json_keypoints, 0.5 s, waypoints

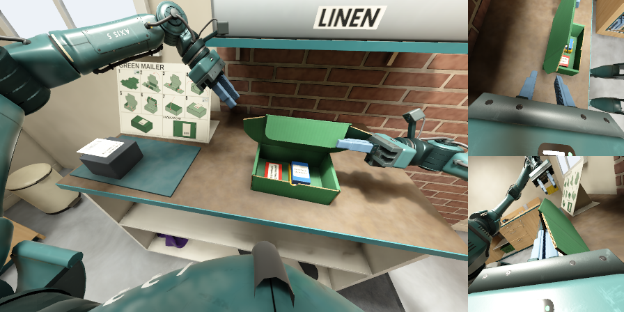R 473 -201 163, 4 100 1, 97 -3 -25, 3. L 538 92 231, 5 -64 -76, -99 4 -10, 36. Base. Head 10 42. Camera 112 14 406, 73 13 -67, 17 -99 0
{"right": {"points": [468.4, -321.2, 161.4, 462.1, -200.9, 165.9, 483.9, -201.7, 160.2]}, "left": {"points": [531.8, 169.6, 322.7, 510.4, 93.3, 228.4, 565.7, 91.2, 234.0]}, "base": [0.0, 0.0, 0.000], "head": [0.173, 0.733]}

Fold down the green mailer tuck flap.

{"right": {"points": [469.5, -320.8, 189.1, 467.0, -200.8, 200.0, 480.0, -201.0, 180.9]}, "left": {"points": [531.5, 169.6, 322.7, 510.2, 93.3, 228.4, 565.5, 91.2, 234.0]}}
